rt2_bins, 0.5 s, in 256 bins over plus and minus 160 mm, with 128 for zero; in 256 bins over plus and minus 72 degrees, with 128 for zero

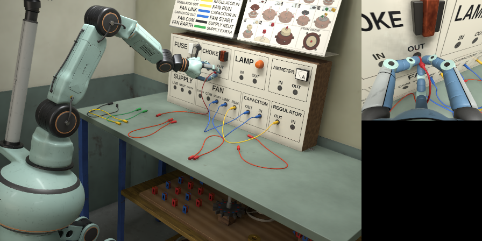R 684 -94 229, 90 -37 -22, -43 -76 -48, 7, tips 0 -13 144, 9 3 146, -10 4 146. Base. Camera -693 -1259 630, 67 66 -34, 72 -69 7

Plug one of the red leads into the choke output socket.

0 133 128 128 128 128 128 255 128 131 127 125 127 125 131 125 126 128 128 128
